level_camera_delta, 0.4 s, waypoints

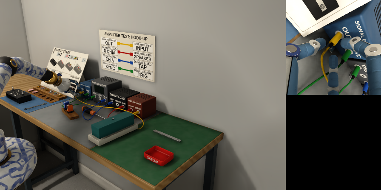R -425 572 1602, 52 61 60, 86 -39 -34, 30, tips 0 -23 147, 20 11 147, -20 12 147. Base. Camera 631, 0 35 94, 100 1 0

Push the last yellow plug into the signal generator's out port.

R488441472490500508514t500493500i506504500m494504500 B500500499
